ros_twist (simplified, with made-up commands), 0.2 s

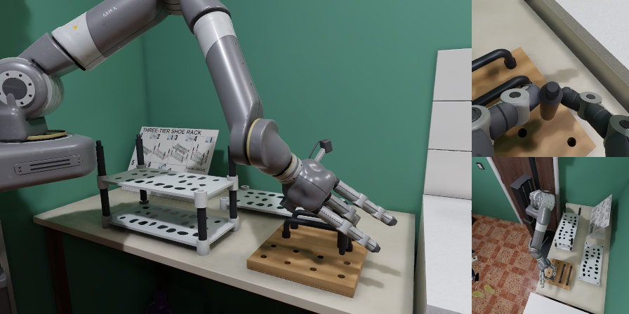R 528 -478 142, 72 -27 -64, -35 -94 1, 16, tips 0 -21 175, 30 103 174, 0 18 177, -30 103 173. Camera -94 -797 410, 67 71 -20, 72 -69 -2

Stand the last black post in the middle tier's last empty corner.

twist: {linear: {x: -0.084, y: 0.145, z: 0.097}, angular: {x: -0.01, y: 0.01, z: 0.44}}
gripper: {position: 0.001}
thumb: {thumb_x: 0.000, thumb_y: 0.000, thumb_z: 0.000}
index: {index_x: 0.000, index_y: -0.005, index_z: 0.006}
middle: {middle_x: 0.000, middle_y: 0.006, middle_z: 0.000}
ring: {ring_x: 0.000, ring_y: -0.014, ring_z: 0.007}
